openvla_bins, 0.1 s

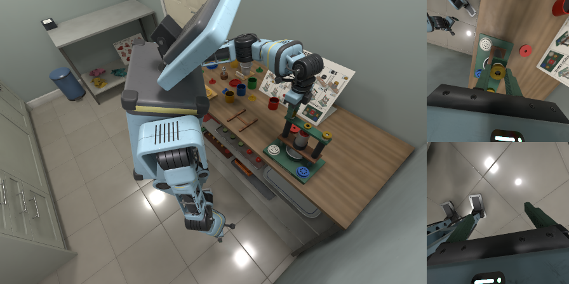R 36 549 1243, 8 59 80, 13 79 -60, 110. L 323 -121 822, 8 59 80, 74 -58 35, 30. Base. Camera 1716, -8 -60 -80

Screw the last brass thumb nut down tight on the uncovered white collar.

128 128 128 128 128 128 255 128 128 128 126 116 112 54 128 128 128
